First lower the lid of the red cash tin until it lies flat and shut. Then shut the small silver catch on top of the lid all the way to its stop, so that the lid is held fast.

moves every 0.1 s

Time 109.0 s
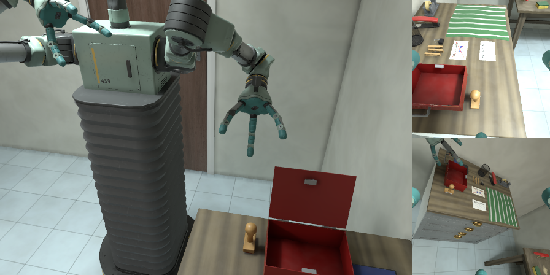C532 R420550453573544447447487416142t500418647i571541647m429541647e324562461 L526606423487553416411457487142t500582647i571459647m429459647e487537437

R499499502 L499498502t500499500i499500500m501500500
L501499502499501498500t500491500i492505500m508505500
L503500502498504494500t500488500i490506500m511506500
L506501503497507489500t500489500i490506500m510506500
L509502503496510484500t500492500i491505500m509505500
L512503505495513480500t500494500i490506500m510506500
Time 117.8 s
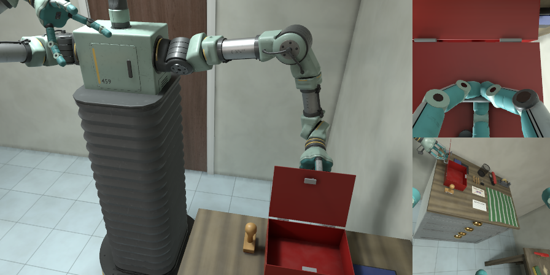C532 R420550453573544447447487416142t500418647i571541647m429541647e324563461 L571645414481530407588548498000t500506646i506496646m492495646e557562479

L497491491505500499500
L496490487506500499500t500492496i491506494
L495490483508500498500m508505495
L494491479510500497500i490507494m509505495
L493492477511500497500t500491495i490507493m509505494
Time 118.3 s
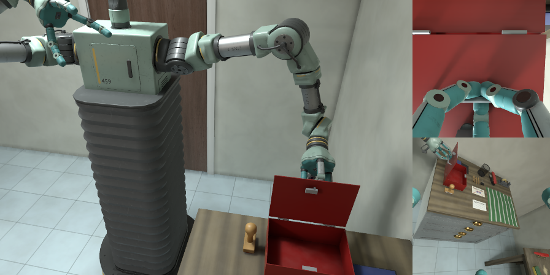C532 R420550453573544447447487416142t500418647i571541647m429541647e324563461 L569643408482540410589546502000t500506647i505496646m493496646e552556473

L493494475511500497500
L493497474511499498500e477490472
L493500474512499497500m509505495e476494471
L493503474512499498500
L493506475512500497500
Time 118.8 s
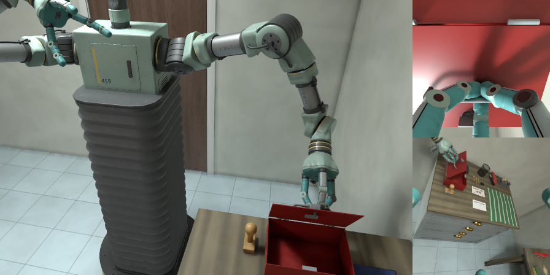C532 R420550453573544447447487416142t500418647i571541647m429541647e324563461 L567644398484554417590542510000t500506646i506496646m493496645e543552462

L494509476512500497500
L494511478512500497500
L495514480512500497500e473515467
L495516482511500498500e469521464
L496516485510500498500e467525464
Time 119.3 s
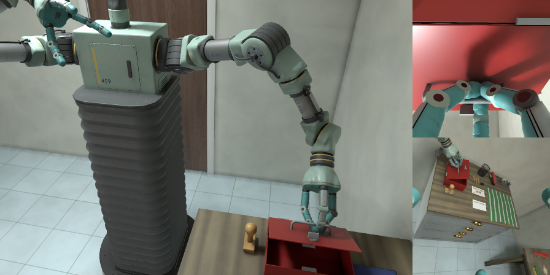C532 R420549453573544447447487416142t500418647i571541647m429541647e324563461 L566650389486566427591537516000t500506646i506496646m493496645e534555450

L496516488509500498500e468527467
L497514491508500498500e473526473
L497512494507500498500e479523479
L498508497e483519484
L498506499503500499500t500492496i490507494e487516488
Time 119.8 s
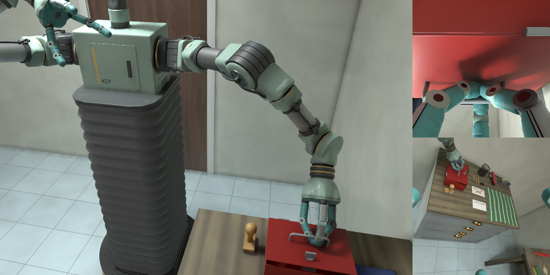C532 R420550453573544447447487416142t500418647i571541647m429541647e324562461 L565656386487574434592534519000t500505646i505496646m493496646e524563440

Lt500497498i495504496m505503497
L499501501t500505500i503500499m498499500
Lt500511501i509496501m493496501
Lm492496501
Lt500508500i507496501m493496501
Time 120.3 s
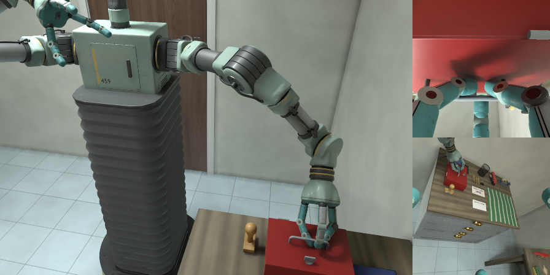C532 R420550453573544447447487416142t500418647i571541647m429541647e324562461 L565656385487574434592533520013t500514646i513493647m487492646e522565439

Lt500506500m497498500
hold
Lt500504501
hold
Lt500501500i497502499m503502499
Lt500496499i492504497m507504497
Lt500493497i489507494m511506494
